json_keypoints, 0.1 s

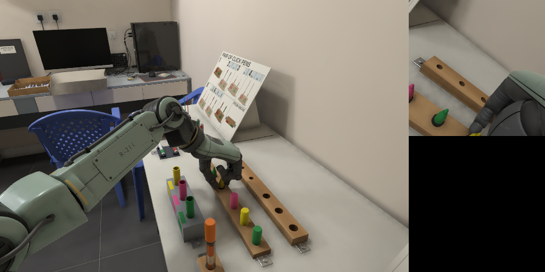R 434 526 35, 7 3 -100, 92 39 8, 4, tips 20 39 148, 22 71 150, 8 52 89, -13 49 80. Camera 435 -18 450, -7 89 -45, 100 7 -2
{"arm": {"points": [425.5, 522.6, 154.7, 423.2, 521.4, 34.2, 445.3, 530.8, 36.0], "thumb": [19.9, 38.6, 148.4], "index": [21.7, 71.2, 150.2], "middle": [8.2, 52.4, 89.3], "ring": [-13.3, 48.5, 79.7]}}

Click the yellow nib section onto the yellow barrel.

{"arm": {"points": [425.6, 522.7, 155.3, 425.1, 522.4, 34.9, 443.5, 530.2, 36.5], "thumb": [18.8, 42.2, 148.4], "index": [21.6, 66.2, 150.2], "middle": [8.2, 52.4, 89.4], "ring": [-13.3, 48.5, 79.2]}}
